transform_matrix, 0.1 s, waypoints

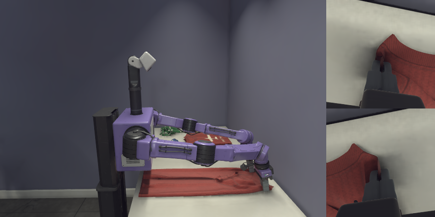R 696 -113 818, 21 4 -98, 0 -100 -4, 4. L 697 75 818, 21 -4 -98, -2 -100 4, 4. Base. Camera 214 -1097 1456, -2 98 -21, 100 1 -3
right matrix: 0.978 0.002 0.208 0.696 -0.007 -0.999 0.041 -0.113 0.208 -0.041 -0.977 0.818; gripper: 0.004
left matrix: 0.978 -0.025 0.209 0.697 -0.016 -0.999 -0.044 0.075 0.210 0.040 -0.977 0.818; gripper: 0.004
base: 0.000 0.000 0.000

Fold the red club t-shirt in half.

right matrix: 0.978 0.002 0.208 0.692 -0.007 -0.999 0.041 -0.113 0.208 -0.041 -0.977 0.831; gripper: 0.002
left matrix: 0.978 -0.022 0.205 0.693 -0.015 -0.999 -0.038 0.074 0.206 0.034 -0.978 0.830; gripper: 0.001
base: 0.001 0.000 0.000
